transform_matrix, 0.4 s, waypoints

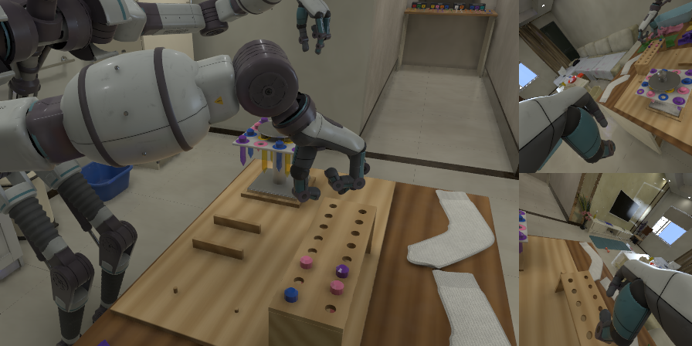R 938 -167 222, 2 3 -100, 72 69 3, 17, tips 24 32 133, 25 84 135, 9 54 93. L 672 483 347, 1 0 -100, -91 42 -1, 17, tips 22 -32 153, 23 -85 155, 9 -54 93. Base. Camera 1095 -751 571, -39 80 -45, 90 44 -1
right matrix: -0.690 0.724 0.020 0.938 0.724 0.689 0.025 -0.167 0.005 0.032 -0.999 0.222; gripper: 0.017; thumb: 0.024 0.032 0.133; index: 0.025 0.084 0.135; middle: 0.009 0.054 0.093
left matrix: -0.421 -0.907 0.007 0.672 -0.907 0.421 0.001 0.483 -0.004 -0.006 -1.000 0.347; gripper: 0.017; thumb: 0.022 -0.032 0.153; index: 0.023 -0.085 0.155; middle: 0.009 -0.054 0.093
base: 0.000 0.000 0.000

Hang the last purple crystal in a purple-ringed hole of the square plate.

right matrix: -0.743 0.669 0.018 0.988 0.669 0.743 0.019 -0.233 -0.001 0.026 -1.000 0.157; thumb: 0.024 0.031 0.133; middle: 0.009 0.054 0.092
left matrix: -0.422 -0.907 0.006 0.672 -0.907 0.422 0.000 0.483 -0.003 -0.006 -1.000 0.346
